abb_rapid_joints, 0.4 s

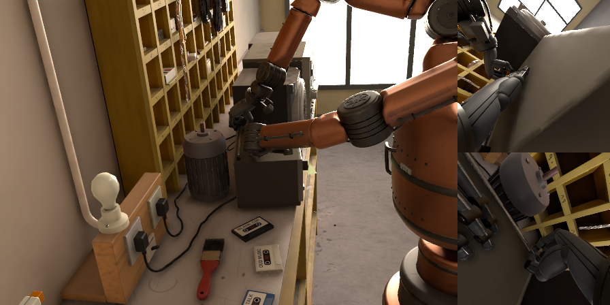R joints 14 60 -5 88 46 -20 -72, 597 -312 977, -1 -23 -97, 100 -7 0, 0, tips 15 34 90, 16 41 91, 6 37 56, -8 34 50. L joints 13 110 66 46 -49 43 -78, 547 -162 930, 1 -30 -95, -3 95 -30, 28, tips 47 -87 62, 23 -123 78, 4 -131 80, -15 -124 78. Torso joints 319. Camera 577 1097 1558, 4 -91 -42, -100 -1 -9
T_ROB_R: MoveAbsJ [14.0,60.1,-4.9,87.8,45.9,-19.6,-72.4], vmax, fine, tool0;
T_ROB_R: g_MoveTo 0.0;
T_ROB_R: Set_thumb [14.6,33.8,90.0];
T_ROB_R: Set_index [16.5,40.9,90.8];
T_ROB_R: Set_middle [5.6,36.8,55.7];
T_ROB_R: Set_ring [-8.2,33.8,50.4];
T_ROB_L: MoveAbsJ [13.1,110.1,66.0,45.8,-48.9,42.9,-77.6], vmax, fine, tool0;
T_ROB_L: g_MoveTo 27.6;
T_ROB_L: Set_thumb [46.8,-87.1,62.5];
T_ROB_L: Set_index [22.6,-123.1,77.9];
T_ROB_L: Set_middle [3.7,-131.4,80.3];
T_ROB_L: Set_ring [-14.9,-124.1,78.5];
Set_torso [318.8];

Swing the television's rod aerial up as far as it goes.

T_ROB_R: MoveAbsJ [11.4,57.1,-7.0,89.3,50.0,-18.0,-74.6], vmax, fine, tool0;
T_ROB_R: Set_thumb [17.6,52.0,77.7];
T_ROB_R: Set_index [20.4,24.8,77.9];
T_ROB_R: Set_middle [5.6,37.8,52.8];
T_ROB_R: Set_ring [-8.2,34.8,47.9];
T_ROB_L: MoveAbsJ [11.8,110.8,65.9,43.1,-49.0,43.8,-78.1], vmax, fine, tool0;
T_ROB_L: g_MoveTo 13.2;
T_ROB_L: Set_thumb [46.9,-87.0,62.6];
T_ROB_L: Set_index [22.8,-119.1,83.0];
T_ROB_L: Set_middle [3.8,-126.6,86.0];
T_ROB_L: Set_ring [-14.8,-121.8,81.5];
